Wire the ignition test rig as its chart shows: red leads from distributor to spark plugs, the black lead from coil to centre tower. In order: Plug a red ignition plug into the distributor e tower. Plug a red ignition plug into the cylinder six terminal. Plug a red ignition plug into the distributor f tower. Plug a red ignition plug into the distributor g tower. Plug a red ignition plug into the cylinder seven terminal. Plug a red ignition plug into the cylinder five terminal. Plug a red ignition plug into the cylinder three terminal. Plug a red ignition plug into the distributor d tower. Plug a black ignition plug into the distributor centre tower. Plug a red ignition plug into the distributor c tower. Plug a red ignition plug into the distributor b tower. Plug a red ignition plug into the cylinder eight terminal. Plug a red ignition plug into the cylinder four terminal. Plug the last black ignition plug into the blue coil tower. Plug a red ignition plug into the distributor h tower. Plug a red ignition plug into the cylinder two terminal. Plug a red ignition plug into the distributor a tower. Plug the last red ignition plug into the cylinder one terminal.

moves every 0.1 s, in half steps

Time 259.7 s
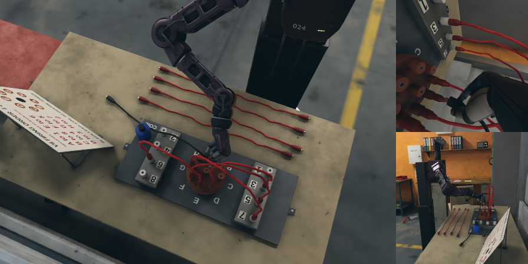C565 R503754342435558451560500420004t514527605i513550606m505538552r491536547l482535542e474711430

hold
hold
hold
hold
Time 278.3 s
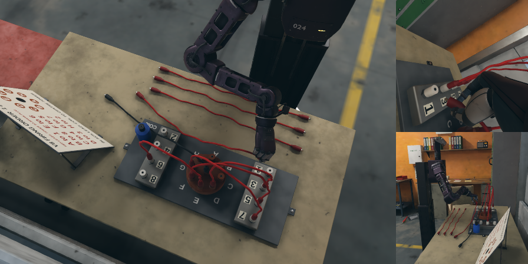C565 R545764348474593473520478404005t515525604i513548605m505537553r491535547l482535543e497733423

R463486481498484537500
R462486480498486537500
R463486481498486537500e479476480
R463486481498486537500e479476480
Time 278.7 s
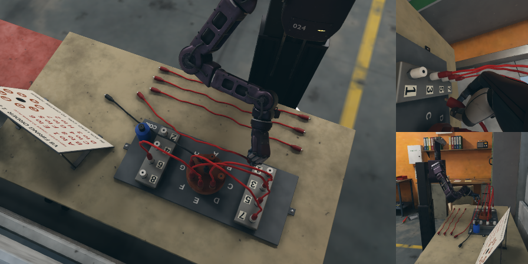C565 R536761344454583468535484408005t515525604i513548605m505537553r491536547l482535543e494729419

R464488483499488534500e479478487
R466488485499488532500
R461488485500490529500t500526489
R459488486499490527500
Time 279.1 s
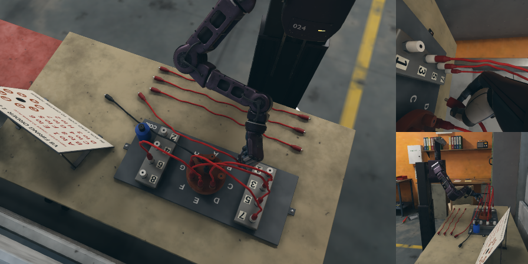C565 R528758340439570463545492411005t515525604i513548605m505537553r491536547l482535543e490724417

R459488486499492524500
R461488488499494520500
R462488490500494514500
R468488492501496512500
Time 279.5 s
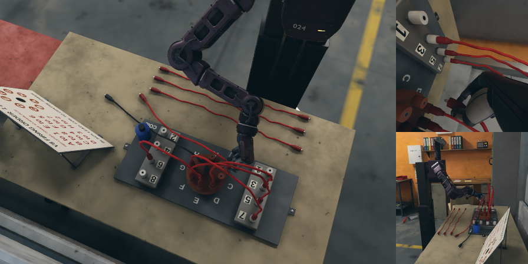C565 R519755337432561459550498414005t513525604i513549605m505537553r491536547l482535543e486720417

R475490495499498510500
R486494497
R494498499499498503500
hold
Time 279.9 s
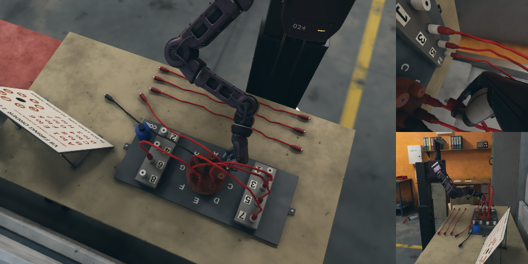C565 R515754337430557458551500414005t513525604i513549605m505537553r491536547l482535543e484718418

hold
hold
hold
hold
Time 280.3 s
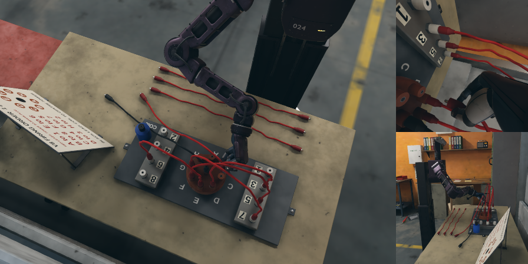C565 R515754337430557458552500414005t513525604i513549605m505537553r491536547l482535543e484718418

hold
hold
hold
hold
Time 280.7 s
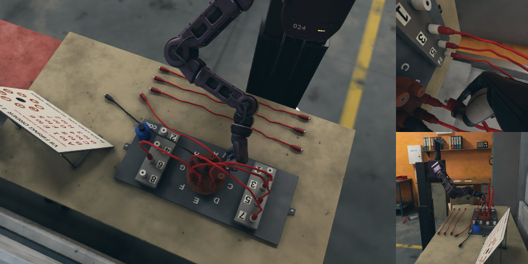C565 R515754337430557458552500414005t513525604i513549605m505537553r491536547l482535543e484718418

hold
hold
hold
R500498500
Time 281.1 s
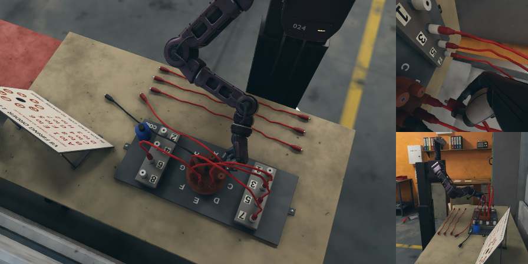C565 R515754337430557458552500414005t512526604i513549605m505537553r491536547l482535543e484718418

hold
hold
hold
hold
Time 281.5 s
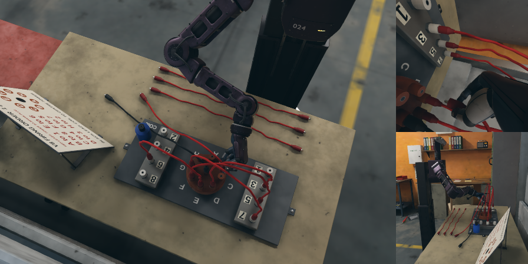C565 R515754336430557458552500414005t512526604i513549605m505537553r491536547l482535543e483718418

hold
hold
hold
hold
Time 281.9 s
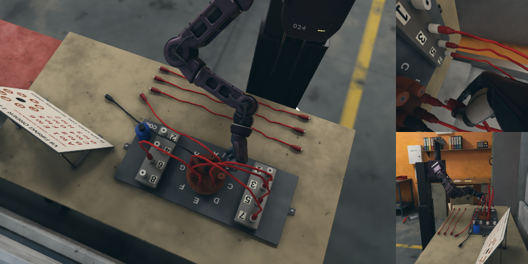C565 R515754336430557458552500414005t512526604i513549605m505537553r491536547l482535543e483718418

hold
hold
hold
Rt503526489i504478490
